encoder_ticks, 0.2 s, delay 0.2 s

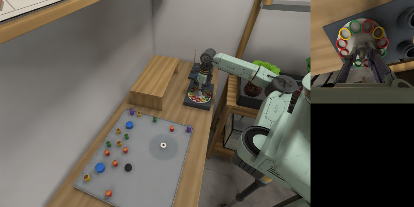R joints 91 103 -83 96 -76 95 2, 618 -341 76, 0 0 -100, 9 -100 0, 26. Torso joints 618. Base. Camera 295 427 762, 49 -51 -71, -74 -67 -3
3079,3223,1098,3142,1184,3125,2068,26,618,0,0,2048

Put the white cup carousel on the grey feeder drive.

3079,3223,1099,3141,1184,3125,2067,38,618,0,0,2048
